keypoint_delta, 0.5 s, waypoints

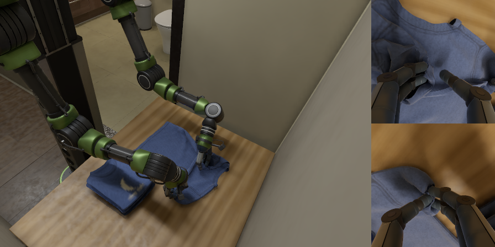R 34 876 435, -1 100 0, -93 -1 -35, 0, tips 0 -9 144, 12 1 145, -12 1 146. L 152 871 569, 1 94 -35, -49 -30 -82, 20, tips 0 19 145, 12 -18 146, -12 -18 146. Base. Camera 903, 7 73 68, 100 -9 0

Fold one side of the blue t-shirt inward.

R500500500504500501496500498t500530481i500477486m500474484 L501475503483489470517510529t500521500i500480501m500480500 B500500500
